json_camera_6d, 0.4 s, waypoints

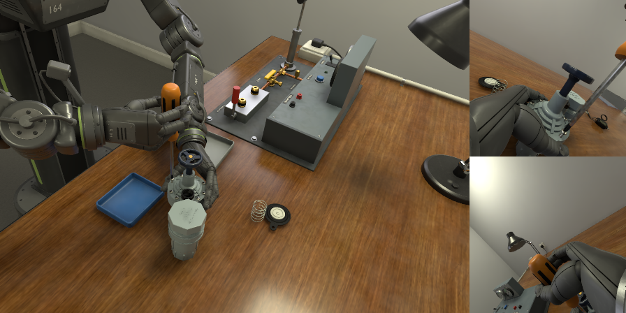R -95 -83 543, 53 -44 73, 84 40 -37, 23, tips 13 22 104, 20 57 105, 5 57 106, -8 34 54, -18 33 48. L -95 73 645, -43 77 -47, -90 -36 23, 72, tips 13 1 105, 18 -88 105, 3 -79 106, -10 -79 103, -23 -77 90. Camera 566, 12 -73 -67
{"right": {"position": [-0.095, -0.083, 0.543], "rotation": [0.128, -0.802, -0.583, 0.841, 0.400, -0.365], "gripper": 0.023, "thumb": [0.013, 0.022, 0.104], "index": [0.020, 0.057, 0.105], "middle": [0.005, 0.057, 0.106], "ring": [-0.008, 0.034, 0.054], "little": [-0.018, 0.033, 0.048]}, "left": {"position": [-0.095, 0.073, 0.645], "rotation": [-0.013, -0.522, -0.853, -0.903, -0.360, 0.235], "gripper": 0.072, "thumb": [0.013, 0.001, 0.105], "index": [0.018, -0.088, 0.105], "middle": [0.003, -0.079, 0.106], "ring": [-0.010, -0.079, 0.103], "little": [-0.023, -0.077, 0.090]}}

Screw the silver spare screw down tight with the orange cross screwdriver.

{"right": {"position": [-0.100, -0.083, 0.545], "rotation": [0.089, -0.817, -0.569, 0.992, 0.126, -0.026], "gripper": 0.023, "thumb": [0.013, 0.022, 0.105], "index": [0.020, 0.055, 0.105], "middle": [0.006, 0.058, 0.105], "ring": [-0.008, 0.034, 0.054], "little": [-0.018, 0.033, 0.049]}, "left": {"position": [-0.094, 0.073, 0.647], "rotation": [-0.010, -0.521, -0.854, -0.903, -0.362, 0.232], "gripper": 0.056, "thumb": [0.012, -0.018, 0.106], "index": [0.016, -0.079, 0.107], "middle": [0.004, -0.066, 0.104], "ring": [-0.010, -0.077, 0.103], "little": [-0.023, -0.077, 0.090]}}
